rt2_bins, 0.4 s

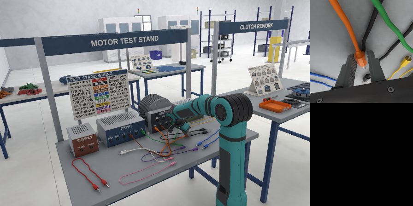R 610 -191 21, 7 -51 -86, 99 13 0, 23. Base. Camera -438 643 735, 82 -46 -33, -51 -86 -5

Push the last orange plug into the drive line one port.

0 128 128 133 127 128 128 254 128 128 128
